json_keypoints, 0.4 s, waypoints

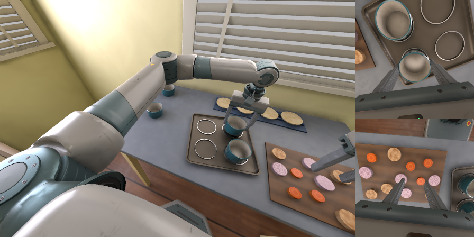R 460 -338 110, 0 0 -100, 0 100 0, 62. L 588 -50 58, 0 0 -100, 0 100 0, 90. Base. Camera 126 34 503, 61 31 -73, 45 -89 0
{"right": {"points": [460.5, -338.3, 229.7, 460.4, -379.3, 109.8, 460.3, -297.5, 109.7]}, "left": {"points": [587.8, -50.1, 178.0, 587.5, 5.0, 58.0, 587.6, -105.0, 58.0]}, "base": [0.0, 0.0, 0.000]}

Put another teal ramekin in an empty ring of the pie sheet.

{"right": {"points": [461.2, -337.6, 229.2, 461.0, -378.5, 109.2, 461.0, -296.7, 109.1]}, "left": {"points": [587.4, -49.8, 162.2, 587.6, 2.4, 42.3, 587.6, -101.7, 42.2]}, "base": [-0.4, 0.5, 0.001]}
